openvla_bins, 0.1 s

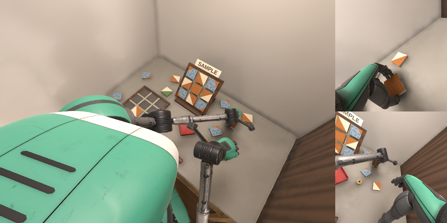R 196 163 660, 1 53 85, 87 -42 26, 96, tips 15 -12 123, 21 106 124, 4 106 125, -13 107 122, -28 104 102. L 375 61 970, 3 53 85, -62 68 -40, 53, tips 15 -14 124, 24 -82 126, 6 -82 125, -10 -40 62, -21 -39 56. Base. Camera 890, -1 -53 -85

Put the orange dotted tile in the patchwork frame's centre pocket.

128 128 128 128 128 128 255 128 128 128 128 128 128 128 128 128 128 128 128 128 128 128 117 122 119 128 124 122 105 128 132 129 128 126 128 128 126 128 128 128 127 128 128 128 128 128 128
